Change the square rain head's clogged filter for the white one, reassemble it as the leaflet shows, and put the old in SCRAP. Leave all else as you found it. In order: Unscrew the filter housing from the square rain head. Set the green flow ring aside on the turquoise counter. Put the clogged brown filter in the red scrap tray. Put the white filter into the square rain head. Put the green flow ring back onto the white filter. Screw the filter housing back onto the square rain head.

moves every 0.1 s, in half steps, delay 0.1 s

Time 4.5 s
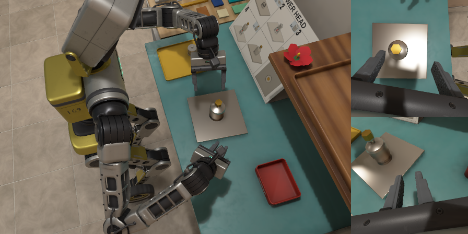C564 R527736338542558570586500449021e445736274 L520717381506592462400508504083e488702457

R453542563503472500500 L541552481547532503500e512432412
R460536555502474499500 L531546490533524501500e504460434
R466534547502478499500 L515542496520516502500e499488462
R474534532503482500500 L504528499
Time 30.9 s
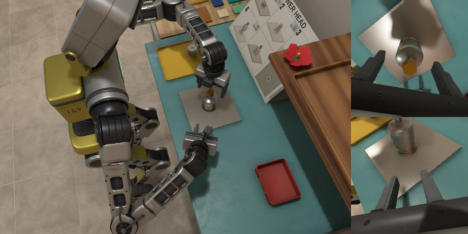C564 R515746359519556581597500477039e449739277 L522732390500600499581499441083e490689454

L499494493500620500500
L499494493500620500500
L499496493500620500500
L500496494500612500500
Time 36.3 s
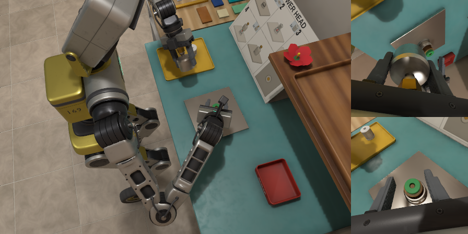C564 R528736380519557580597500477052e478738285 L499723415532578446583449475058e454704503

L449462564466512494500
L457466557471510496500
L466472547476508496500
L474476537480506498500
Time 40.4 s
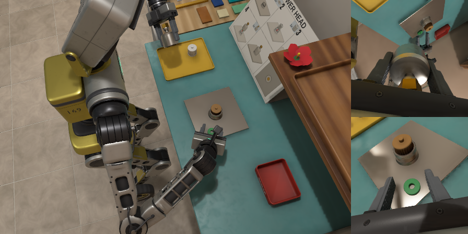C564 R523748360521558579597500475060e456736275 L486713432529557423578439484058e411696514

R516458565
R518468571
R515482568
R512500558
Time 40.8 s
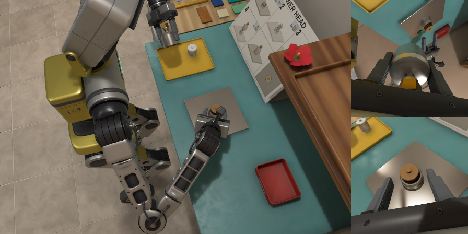C564 R527740374521558579597500475060e470736279 L486713432529557423578439484058e411696514

R508508540502500499503
R504506517
R501502504
hold
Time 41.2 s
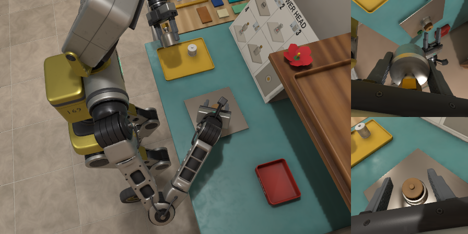C564 R528741381521557579597500475063e476740286 L486713432529557423578439484058e411696514

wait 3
R499516498
R499532498
R500532500
R502520499
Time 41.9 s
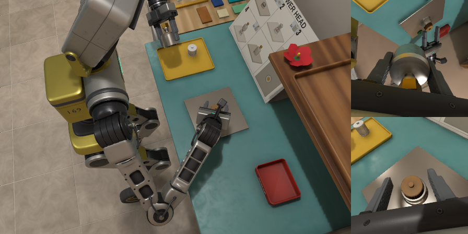C564 R528744381521557579597500475063e475740286 L486713432529557423578439484058e411696514

R502510499
hold
hold
R498500501500500500460
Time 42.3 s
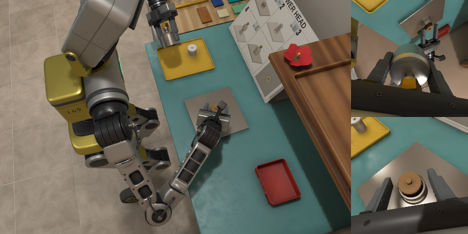C564 R528747381521557579597500475063e473741286 L486713432529557423578439484058e411696514

R498500501500500500460
R500500500500500500460
R500500500500500500490
R500496500500500500490
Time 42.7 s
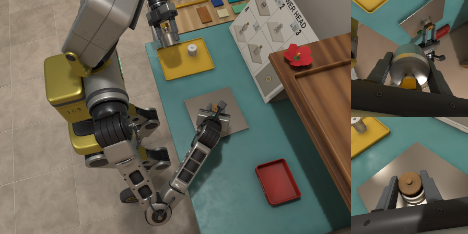C564 R528747381521557579597500475039e473741286 L486713432529557423578439484058e411696514

R500476500500500500490
R502456496
R513450478
R529456457500502500500e511478485
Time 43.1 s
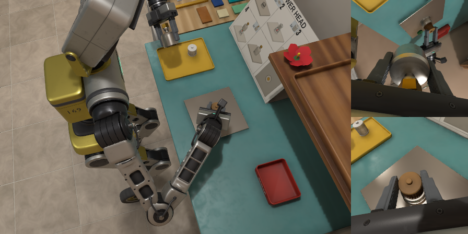C564 R528742381521557579597500475039e476740286 L486713432529557423578439484058e411696514

R544474437501504502500
R554492424503506500500
R557504418502506499500
R557506418500506500500
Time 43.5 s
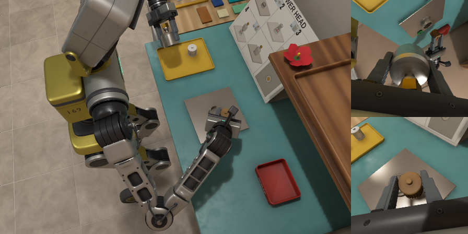C564 R537736368523557579596500472039e475735281 L486713432529557423578439484058e411696514

R560506419500506500500
R560504419500508500500
R561498417499510498500e507490496
R564492420499512498500
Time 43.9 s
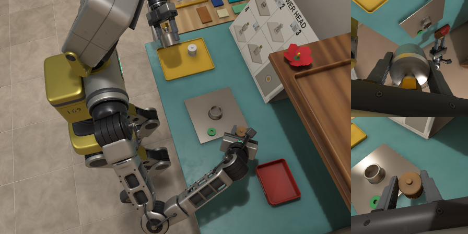C564 R549737351526556578595501468039e474731277 L486713432529557423578439484058e411696514

R562492422498512501500
R561492420498510501500
R560492419500508500500
R560494419499506498500
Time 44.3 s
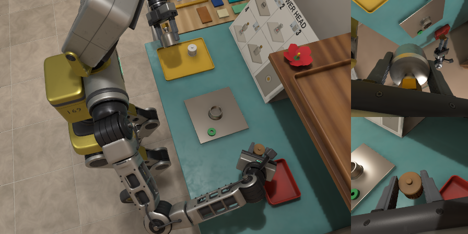C564 R563735333532557576592500461039e478728277 L486713432529557423578439484058e411696514

R555498423497506500500
R550504429
R541516443498506501500
R532524457500506500500
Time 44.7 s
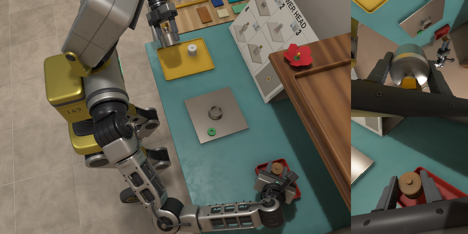C564 R574735316535557574590500457039e486723279 L485713432529557423578439484058e411696514

R518520477
hold
R500500500
hold
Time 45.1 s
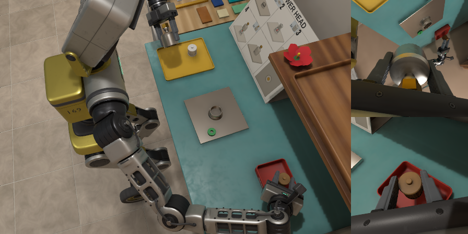C564 R579739311537557573589500455039e489722280 L486713432529557423578439484058e411696514

hold
hold
R500518503
R498534507
R498544510
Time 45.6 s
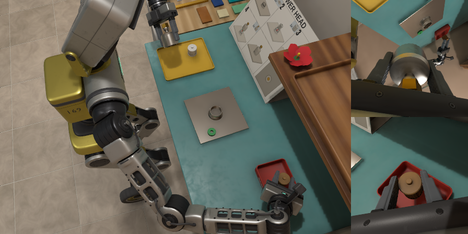C564 R579740311537557573589500455039e488722280 L485713432529557423578439484058e411696514

R496540508
R498534504
R498522501500500500513
R500512500
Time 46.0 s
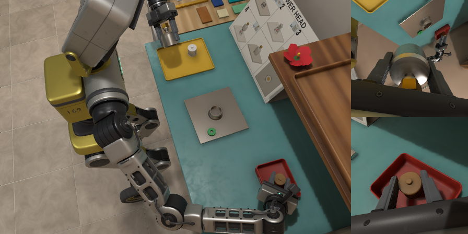C564 R578748312537557573589500455039e487726282 L486713432529557423578439484058e411696514

R500504500
hold
R500494500
R498470501e503498500
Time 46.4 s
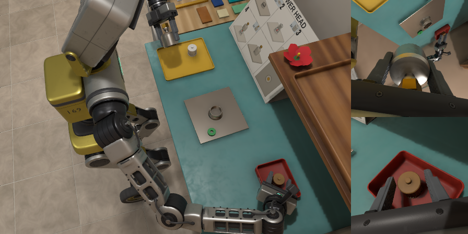C564 R578750313537557573589500455052e487726282 L486713432529557423578439484058e411696514

R494444508500498500503e503490495
R478440536502492499500
R462446566502486499505
R450462584502486499500
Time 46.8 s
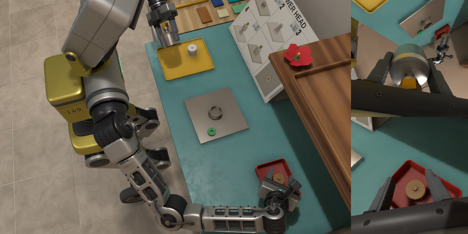C564 R576740316535557574590500457055e487725281 L486713432529557423578439484058e411696514

R447472589504488499500
R444480592504488499500
R444482592503488500500
R445484593503486500500e497518513
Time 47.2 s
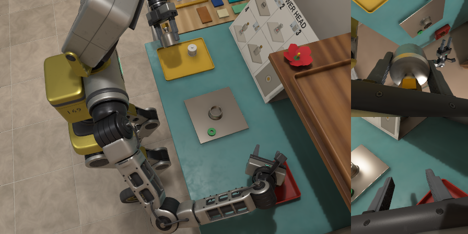C564 R565734335529555578594500466057e482727279 L486713432529557423578439484058e411696514

R448486593503486500504e504520517
R448486593503484500500e510518521
R448486593502482499504
R448488596500480500500
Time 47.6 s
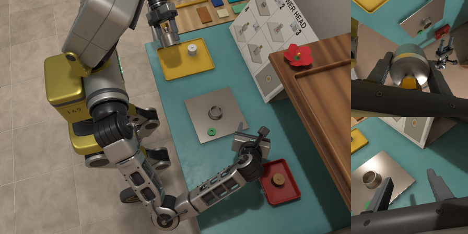C564 R554731355520554581597500476061e483731282 L486713432529557423578439484058e411696514

R450490596500478500500
R450492596500476500500
R453494597500474500503
R453496597498472501500
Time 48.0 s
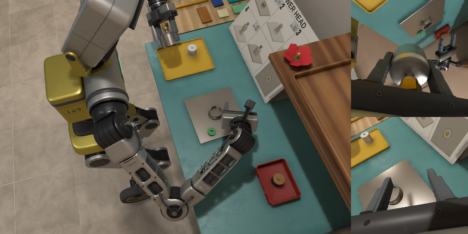C564 R543728376507554584600500491062e489733290 L486713432529557423578439484058e411696514

R454498598497470500500e543510573
R454498598499470498500e541510580
R456500597499470498500
R457504596497470500500
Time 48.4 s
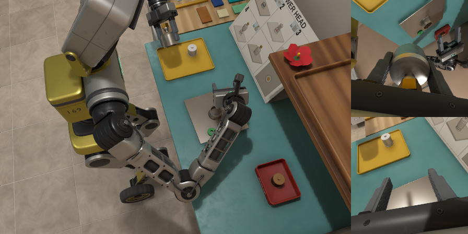C564 R533728397489556582599500513065e499735305 L486713432529557423578439484058e411696514

R456508597497470500500
R456512597500472500500
R457514596500474500500
R459518594500476500500
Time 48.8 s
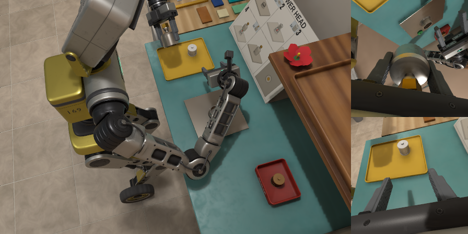C564 R523730418471557577594500535065e505734323 L486713432529557423578439484058e411696514

R459520594499478498500
R459522592499478498500e496492589
R461524590500478500500
R462528582500478500500
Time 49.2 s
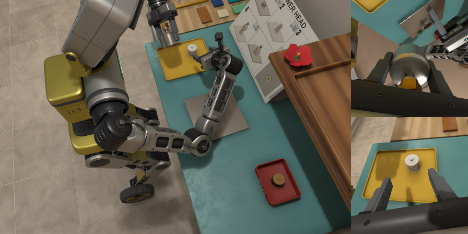C564 R514734438458558570586500551065e507732342 L486713432529557423578439484058e411696514

R465528571502480499500
R471528556502482499500
R476526543500484500500
R486516524
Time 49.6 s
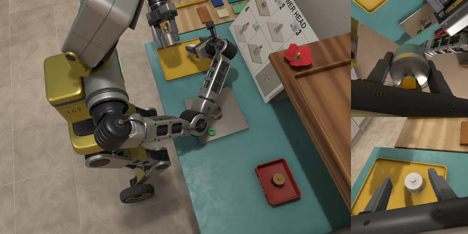C564 R507740454447557563577500564065e504729358 L485713432529557423578439484058e411696514

hold
hold
hold
R500512500
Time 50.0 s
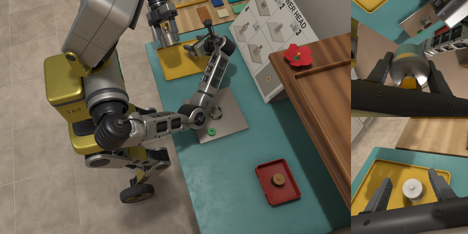C564 R505742457445557561574500567065e503728361 L486713432529557423578439484058e411696514

R498524501
R498532501
R498530501
R498524501
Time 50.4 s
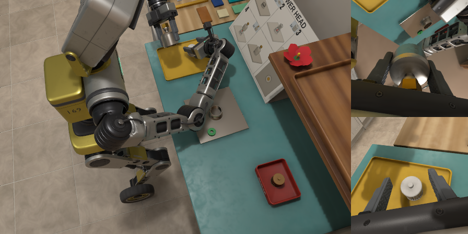C564 R505746457445557561574500567065e503729361 L486713432529557423578439484058e411696514

R500518500
hold
hold
R500500500
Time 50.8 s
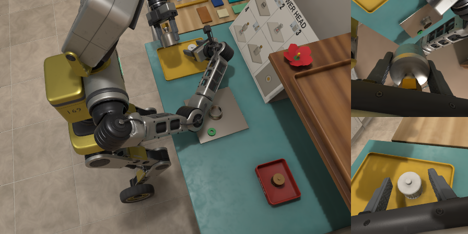C564 R505750457445557561574500567065e502730361 L486713432529557423578439484058e411696514

R500500500500500500460
R500500500500500500460
R500500500500500500460
R500500500500500500461
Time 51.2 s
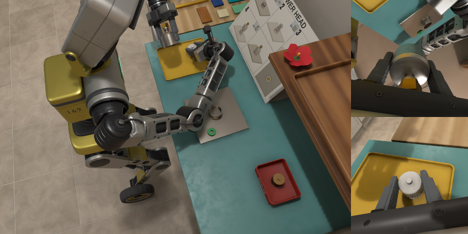C564 R505750457445557561574500567039e502730361 L486713432529557423578439484058e411696514

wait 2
R499486498
R500464494
R508448478500504500500
R517446452500506500500
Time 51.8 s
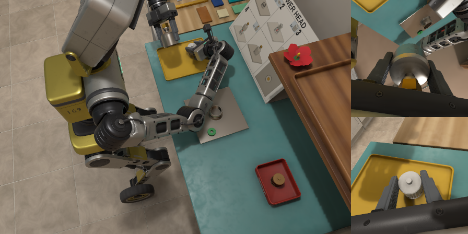C564 R505747457445557561575500567038e503730360 L486713432529557423578439484058e411696514

R526456428500508500500e515512440
R530470415500508500500
R531486406500508500500
R533494402500508500500
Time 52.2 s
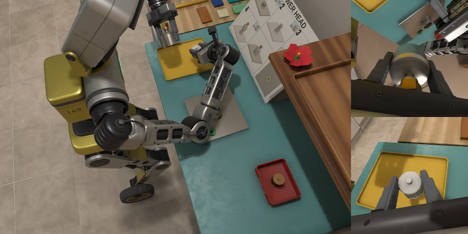C564 R510738443450558564578500562038e506731348 L486713432529557423578439484058e411696514

R533496402500508500500
R533496405498508501500
R533494405498510501500e491508424
R533490405500512500500e485506423
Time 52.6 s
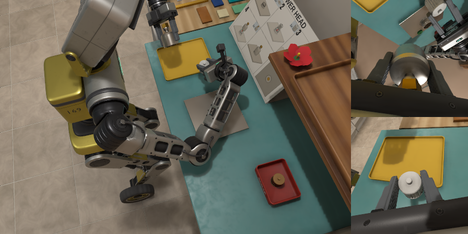C564 R517736422454558567582500557038e506734330 L486713432529557423578439484058e411696514

R530488405500516500500e482502419
R527482404497522500500e479498416
R526484403498524501500
R523490403500522500500
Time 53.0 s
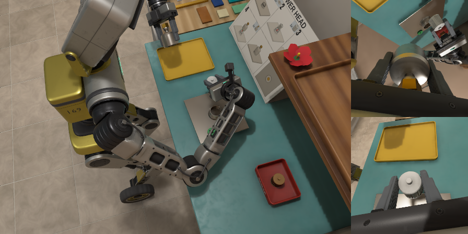C564 R523733401463559572589500545038e502734313 L486713432529557423578439484058e411696514

R520498402500518500500
R519504401500514500500
R516508403501512502500
R515510409501510502500
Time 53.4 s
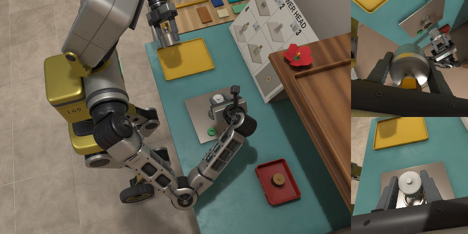C564 R528733380474559577595500532038e494733295 L486713432529557423578439484058e411696514

R514514423500512500500
R513522437500514500500
R508520460500510500500e468502477
R503510482
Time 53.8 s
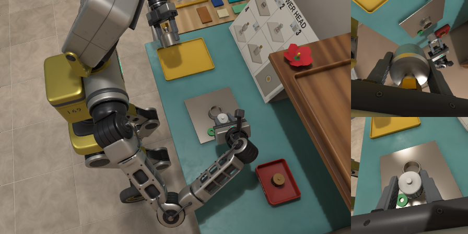C564 R531736363481558579597500523038e485730283 L486713432529557423578439484058e411696514

hold
R498500501500500500500
hold
R500500500
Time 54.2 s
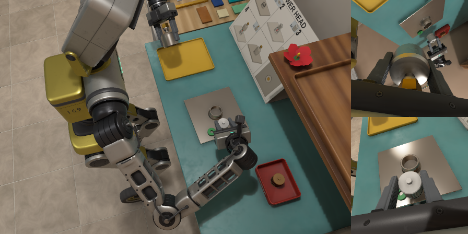C564 R531737361483558580598500521038e483730282 L486713432529557423578439484058e411696514

R497502513
R493502535
R488502552
R489500559
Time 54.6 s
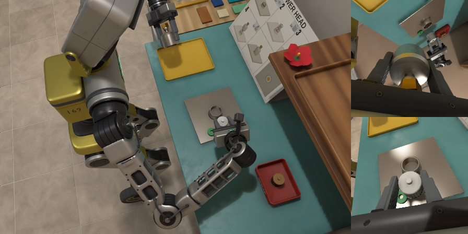C564 R530737364483558580598500521038e484731283 L486713432529557423578439484058e411696514

R488502557
R490502550
R491504542
R493506532
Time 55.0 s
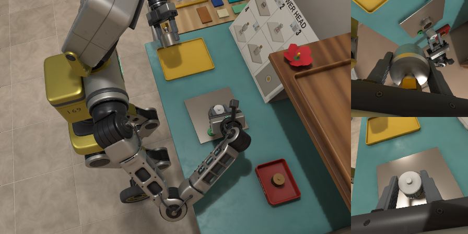C564 R528738376483558580598500521038e487734289 L486713432529557423578439484058e411696514

R495510519
R498510510
R500512503
R500514500
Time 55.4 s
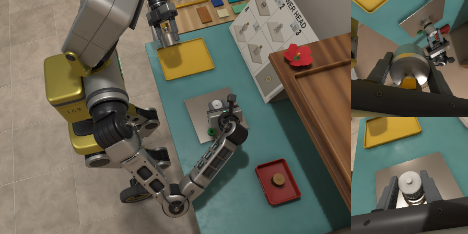C564 R527740381483558580598500521038e488736292 L486713432529557423578439484058e411696514

R499518498
R499524498
R500528500
R501522502
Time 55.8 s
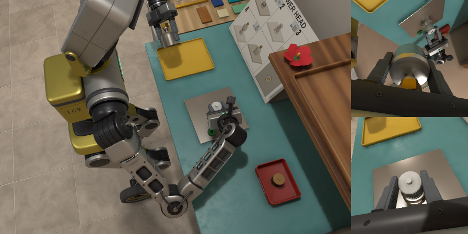C564 R527743381483558580598500521038e486737291 L485713432529557423578439484058e411696514

R500514500
hold
hold
R500500500500500500517
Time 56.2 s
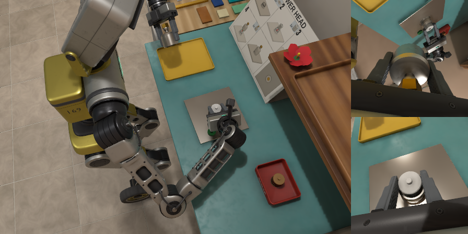C564 R527747381483558580598500521038e485738291 L485713432529557423578439484058e411696514

hold
hold
hold
R502494499
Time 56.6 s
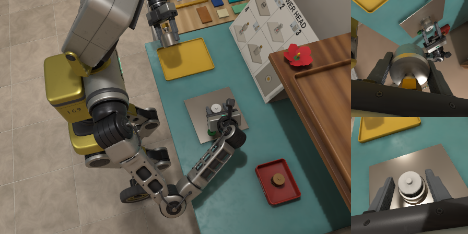C564 R527747381483558580598500521055e485738291 L486713432529557423578439484058e411696514

R502470496
R501450489500500500497
R498470463
R494506437
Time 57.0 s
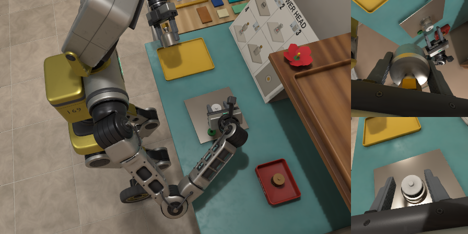C564 R527740379483558580598500521052e487736291 L486713432529557423578439484058e411696514

R485532429501498502500e450496456
R477540436
R478534446500498500500
R485520458
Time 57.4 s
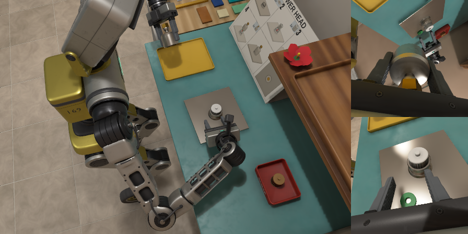C564 R524747365482557580598500522052e478734282 L486713432529557423578439484058e411696514

R492508475
R498502491
hold
hold
R500516500
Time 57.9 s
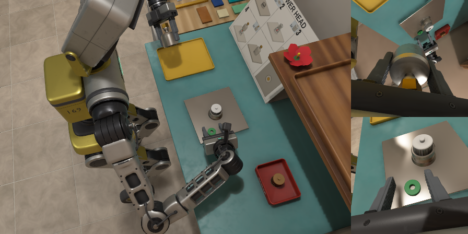C564 R522748360482557580597500522052e473732278 L486713432529557423578439484058e411696514

R500528500
R500528500
R500518500
R500510500
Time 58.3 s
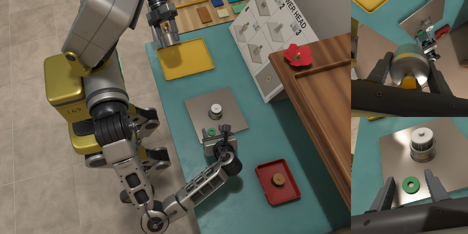C564 R522752360482557580597500522052e472734278 L486713432529557423578439484058e411696514

hold
hold
R500500500500500500460
R500500500500500500460
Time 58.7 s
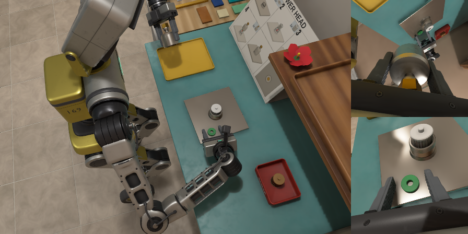C564 R522754360482557580597500522052e472734279 L486713432529557423578439484058e411696514

R500500500500500500467
hold
R500498500
R500486500
R502472499
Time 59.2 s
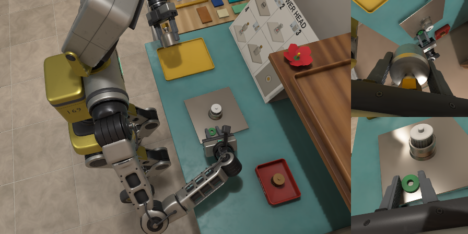C564 R522754360482557580597500522031e472734279 L486713432529557423578439484058e411696514

R507458502
R516452507
R527452514500502500500
R531456518
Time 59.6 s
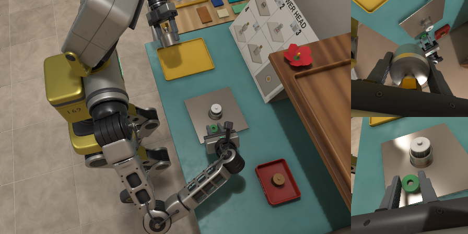C564 R524746361482558580597500522031e476732279 L485713432529557423578439484058e411696514

R528466524
R521476525
R513488515
hold
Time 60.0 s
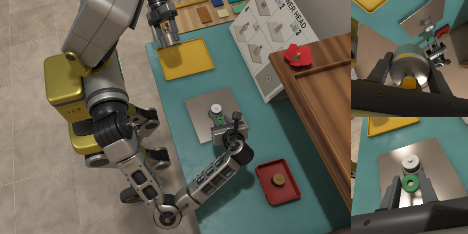C564 R530738365482558580598500522031e484731283 L486713432529557423578439484058e411696514

hold
hold
R494498524
R490496547
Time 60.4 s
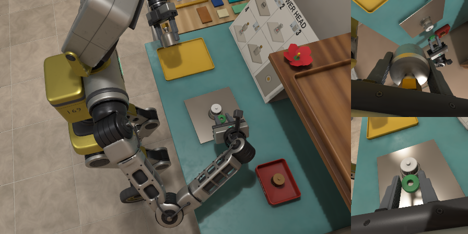C564 R530738366483557580598500521031e484731284 L486713432529557423578439484058e411696514

R488498554
R487502550
R489506540
R493510529
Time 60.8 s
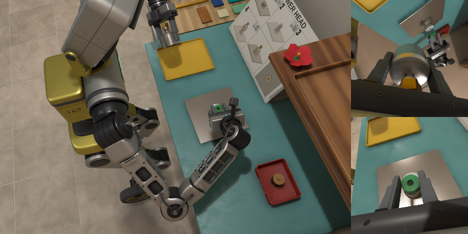C564 R528738378482558580598500521031e488733289 L486713432529557423578439484058e411696514

R497512515
R500510506
R500510500
R500510500
